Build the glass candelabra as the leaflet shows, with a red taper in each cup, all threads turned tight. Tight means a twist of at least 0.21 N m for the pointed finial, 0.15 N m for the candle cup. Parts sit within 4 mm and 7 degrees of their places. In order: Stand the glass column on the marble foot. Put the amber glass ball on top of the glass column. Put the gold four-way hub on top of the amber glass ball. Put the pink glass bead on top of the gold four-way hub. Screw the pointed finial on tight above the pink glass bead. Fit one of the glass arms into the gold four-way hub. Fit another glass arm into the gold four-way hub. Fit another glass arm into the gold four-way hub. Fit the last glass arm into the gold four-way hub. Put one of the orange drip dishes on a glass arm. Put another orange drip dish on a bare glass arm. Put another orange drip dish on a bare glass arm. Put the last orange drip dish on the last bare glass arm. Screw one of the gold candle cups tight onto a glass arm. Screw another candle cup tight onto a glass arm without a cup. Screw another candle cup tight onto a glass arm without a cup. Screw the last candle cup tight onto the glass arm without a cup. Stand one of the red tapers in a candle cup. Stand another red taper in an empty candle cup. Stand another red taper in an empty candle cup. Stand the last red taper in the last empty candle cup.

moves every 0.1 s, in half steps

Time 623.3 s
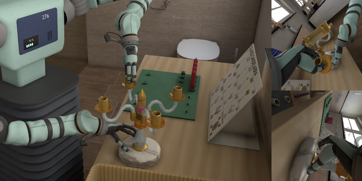C529 R499695509574558468544492589078t503495604i514587604m503584606e398651463 L497643535501600497481504598021t519478604i520443605m505445605e511577628

L497498499502526499500
L497498499500520500500t493472489
hold
L498498501500504500500
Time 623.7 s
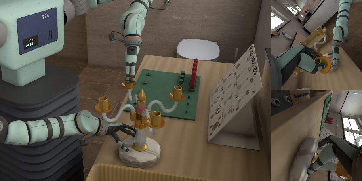C529 R499695509575558468544492589078t503495604i514587604m503584606e398651463 L497643535501600496495504600020t520477604i519443605m503446605e511576628

Lt490473488m502513494
hold
hold
Lt488473488
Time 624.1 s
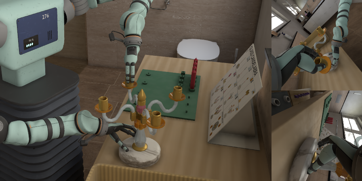C529 R499695509575558468544492589078t503495604i514587604m503584606e398651464 L497643535502600496495504600020t520477604i519443605m505445605e511576628

hold
hold
Lt496486496i500508498m500508497
Lt501500500i500499500m500501500
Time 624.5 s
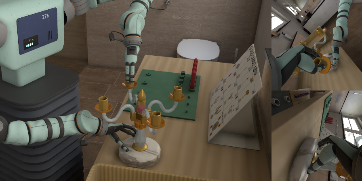C529 R499695509575558468544492589078t503495604i514587604m503584606e398651464 L497643535502600496495504600021t518478604i519443605m505444605e511576628

Lt501501500m500499500
Lt500501500i499498500m500499500
Lt499502500i500498500m500498500
Lt499503500i500498500m500498500
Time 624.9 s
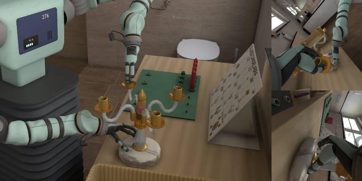C529 R499695509575558468544492589078t503495604i514587604m503584606e398651463 L497643536501600496495504600027t520480604i519440605m505442606e511576628

Lt497509500i500492500m500491499
L499498498t495508500i500493500m500491499
Li501496500m501494500
Lt496502500
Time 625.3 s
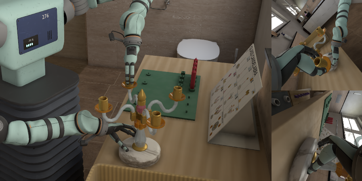C529 R499695509575558468544492589078t503495604i514587604m503584606e398651463 L497643535501600497496504600042t515488604i520433605m505433606e511576628

hold
hold
Le502512504
Le505538511
Le505558513
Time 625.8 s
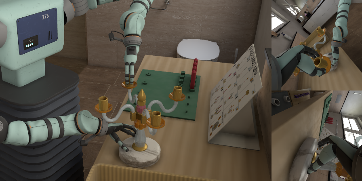C529 R499695509575558468544492589078t503495604i514587604m503584606e398651463 L497643535501600497496503600042t513488604i520433605m506433606e512580629

Le504570512
Le502576513
Le499582507
Le496582505
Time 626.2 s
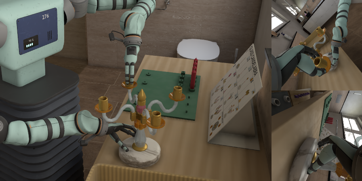C529 R499695509575558468544492589078t503495604i514587604m503584606e398651463 L497643536501600497496503600042t513488604i520434605m506433606e512596632

Le492586497
Le487592493
Le482598487
Le480588483
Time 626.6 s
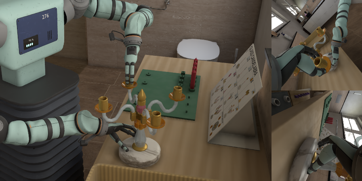C529 R499695509575558468544492589078t503495604i514587604m503584606e398651463 L497643536501600496496504600042t513488604i520434605m506433606e509616630

hold
hold
hold
L499496498
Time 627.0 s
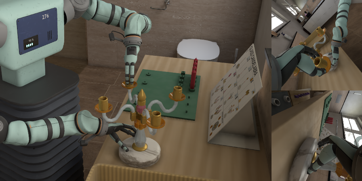C529 R499695509575558468544492589078t503495604i514587604m503584606e398651463 L497643535501600496496504600042t513488604i520434605m506433606e508622629

L499482498
L500468500t499497500i500503500m500504500
L507458505500498500500t500495500m500503499
L520456512500494500500t501485498i499507499m499507498e505472511
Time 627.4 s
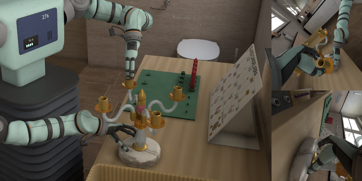C529 R499695509575558468544492589078t503495604i514587604m503584606e398651463 L498637536502600496495504600037t513486604i520435606m506436605e509617629

L546478528500486500500t500497500i500502500m500502500e494484532
L568508546500480500500t499502500m500500501e482498552
L581522553500476500500t499506501m500498501e475502557
L585526556502474499500i500499500e475500553
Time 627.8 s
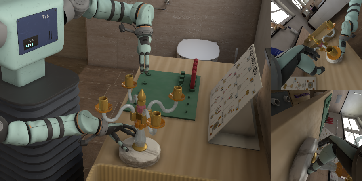C529 R499695509574558468544492589078t503495604i514587604m503584606e398651463 L511637545502600496481504598032t513483604i520438605m505438605e506615639

L581524557502474499500e475498549
L579522558502474499500e475498544
L578518564502474499500e476494541
L574516570502472499500e474492542
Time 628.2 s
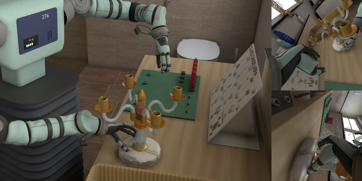C529 R499695509575558468544492589078t503495604i514587604m503584606e398651463 L529642558502600498462503593034t513484605i520437605m505437605e501614649

L570514574502472499500
L564510577502472499500
L560510582502472499500
L559508584500472500500
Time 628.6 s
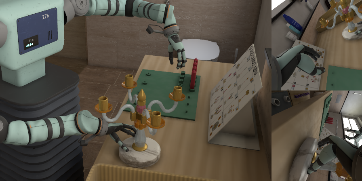C529 R499695509575558468544492589078t503495604i514587604m503584606e398651463 L544645576502600498443502582034t513484605i520437605m505437605e495611659

L555508586501472502500
L553512585503470501500e477490525
L550518585502470499500e476498523
L548522585502470499500e481498519
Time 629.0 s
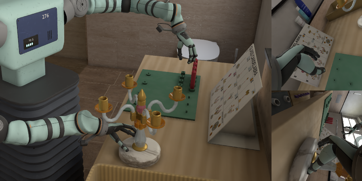C529 R499695509575558468544492589078t503494603i514587604m503584606e398651463 L557649595501600499427502568034t513484605i520437605m505437605e489608665

L546526586503470501500e483502515
L546530585503470501500
L541532580502470499500
L538532575502472499500
